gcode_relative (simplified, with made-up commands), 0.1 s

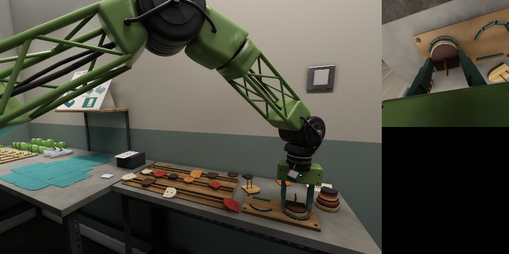R 1005 -256 30, 0 0 -100, -50 87 0, 57. Base. Camera 461 -479 357, 56 81 -14, 82 -57 -2

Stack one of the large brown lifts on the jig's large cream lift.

G91 G1 X0.0 Y0.0 Z0.0 A0.0 B0.0 C0.0 S66.6
